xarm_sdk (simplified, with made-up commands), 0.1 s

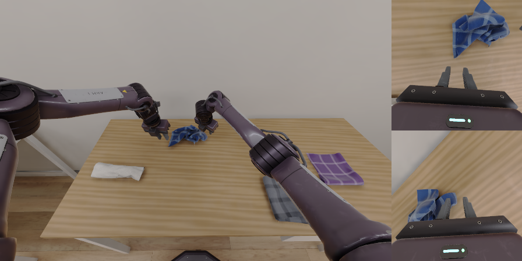R 704 -68 906, 33 -17 -93, -61 -79 -8, 30. L 628 160 937, 18 -15 -97, -22 -97 11, 30. Base. Head 0 45. Camera 139 0 1478, 70 0 -71, 0 -100 0
right.set_servo_cartesian([704.5, -67.8, 906.4, -175.4, -21.3, -39.3])
right.set_gripper_position(229)
left.set_servo_cartesian([627.6, 160.5, 937.0, 173.6, -11.9, -11.2])
left.set_gripper_position(230)
base.move(0.0, 0.0, 0.0)
head.move(-0.1, 45.0)

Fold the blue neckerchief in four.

right.set_servo_cartesian([714.6, -63.6, 905.0, -177.9, -25.2, -35.4])
right.set_gripper_position(241)
left.set_servo_cartesian([630.3, 156.7, 937.3, 177.0, -13.8, -19.0])
left.set_gripper_position(253)
base.move(0.0, -0.1, 0.0)
head.move(0.0, 45.0)
